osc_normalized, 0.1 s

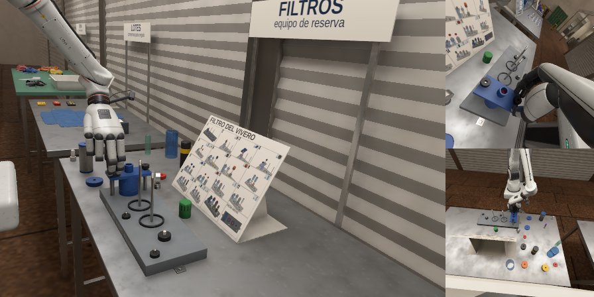R 440 55 125, -1 0 -100, -5 -100 0, 32, tips 21 40 176, 34 93 178, 9 93 178, -14 57 94, -31 55 84. Base. Camera 196 -915 507, 53 79 -29, 84 -53 9

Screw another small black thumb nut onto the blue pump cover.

[-0.003, -0.002, -0.002, 0.003, 0.009, 0.272, 0.53, 0.000, 0.000, 0.000, 0.000, 0.000, 0.000, 0.000, 0.000, 0.000, 0.000, 0.000, 0.000, 0.000, 0.000, 0.000, 0.000, 0.000, 0.000]
